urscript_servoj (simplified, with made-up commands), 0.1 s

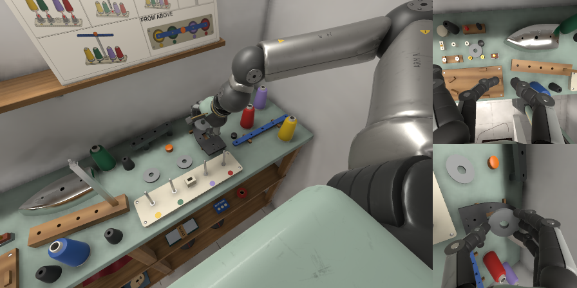R joints 113 63 -119 131 -58 -28 148, 544 -263 141, 59 5 -81, 81 3 59, 50, tips 0 -36 145, 23 23 146, 0 32 146, -23 22 146. L joints 142 69 -131 123 -75 7 -137, 490 359 213, 30 -4 -95, -14 -99 0, 20, tips 0 19 145, 23 -102 129, 0 -18 147, -23 -102 129. Torso joints 690. Base. Camera 118 -41 611, 53 -34 -78, -54 -84 0
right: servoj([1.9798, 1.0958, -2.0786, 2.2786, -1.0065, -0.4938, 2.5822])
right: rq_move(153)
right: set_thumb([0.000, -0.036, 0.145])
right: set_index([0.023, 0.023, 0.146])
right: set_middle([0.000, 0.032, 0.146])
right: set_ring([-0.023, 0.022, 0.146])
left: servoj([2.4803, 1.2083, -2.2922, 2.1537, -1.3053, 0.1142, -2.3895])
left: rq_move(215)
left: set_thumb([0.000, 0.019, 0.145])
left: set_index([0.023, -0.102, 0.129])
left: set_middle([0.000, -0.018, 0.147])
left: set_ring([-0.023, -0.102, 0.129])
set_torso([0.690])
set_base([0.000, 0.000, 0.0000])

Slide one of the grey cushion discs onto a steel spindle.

right: servoj([2.0333, 1.0799, -2.0509, 2.2678, -1.1239, -0.2909, 2.5698])
right: rq_move(184)
right: set_thumb([0.000, -0.025, 0.143])
right: set_index([0.023, 0.017, 0.145])
right: set_middle([0.000, 0.026, 0.145])
right: set_ring([-0.023, 0.018, 0.145])
left: set_middle([0.000, -0.018, 0.146])
left: set_ring([-0.023, -0.102, 0.130])
set_base([0.000, 0.000, 0.0001])
